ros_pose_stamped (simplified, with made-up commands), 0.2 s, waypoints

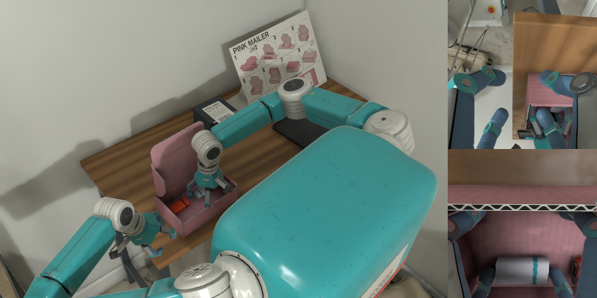R 428 -63 816, -1 1 -100, 73 68 0, 96, tips 0 -55 123, 55 0 123, 0 55 123, -55 0 124. L 366 164 893, -2 -47 -88, 72 60 -34, 50, tips 0 32 123, 32 0 123, 0 -31 123, -32 0 123. Base. Camera -217 481 1841, 52 -49 -70, -69 -72 -1
right_pose: {position: {x: 0.4285, y: -0.0632, z: 0.8163}, orientation: {x: -0.397, y: -0.918, z: -0.001, w: 0.004}}
right_gripper: {position: 0.0963}
right_thumb: {thumb_x: 0.0000, thumb_y: -0.0551, thumb_z: 0.1231}
right_index: {index_x: 0.0549, index_y: 0.0000, index_z: 0.1234}
right_middle: {middle_x: 0.0000, middle_y: 0.0546, middle_z: 0.1233}
right_ring: {ring_x: -0.0548, ring_y: 0.0000, ring_z: 0.1235}
left_pose: {position: {x: 0.3658, y: 0.1640, z: 0.8932}, orientation: {x: 0.383, y: 0.892, z: -0.226, w: 0.086}}
left_gripper: {position: 0.0497}
left_thumb: {thumb_x: 0.0000, thumb_y: 0.0318, thumb_z: 0.1233}
left_index: {index_x: 0.0315, index_y: 0.0000, index_z: 0.1233}
left_middle: {middle_x: 0.0000, middle_y: -0.0314, middle_z: 0.1231}
left_ring: {ring_x: -0.0318, ring_y: 0.0000, ring_z: 0.1233}
base: {forward: 0.0000, left: 0.0000, turn_left: 0.000}

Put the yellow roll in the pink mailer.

right_pose: {position: {x: 0.4280, y: -0.0632, z: 0.8309}, orientation: {x: -0.397, y: -0.918, z: -0.004, w: -0.001}}
right_gripper: {position: 0.0997}
right_thumb: {thumb_x: 0.0000, thumb_y: -0.0571, thumb_z: 0.1231}
right_index: {index_x: 0.0569, index_y: 0.0000, index_z: 0.1234}
right_middle: {middle_x: 0.0000, middle_y: 0.0576, middle_z: 0.1233}
right_ring: {ring_x: -0.0568, ring_y: 0.0000, ring_z: 0.1235}
left_pose: {position: {x: 0.3657, y: 0.1639, z: 0.8932}, orientation: {x: 0.383, y: 0.892, z: -0.226, w: 0.086}}
left_gripper: {position: 0.0498}
left_index: {index_x: 0.0316, index_y: 0.0000, index_z: 0.1233}
left_middle: {middle_x: 0.0000, middle_y: -0.0315, middle_z: 0.1231}
left_ring: {ring_x: -0.0321, ring_y: 0.0000, ring_z: 0.1235}
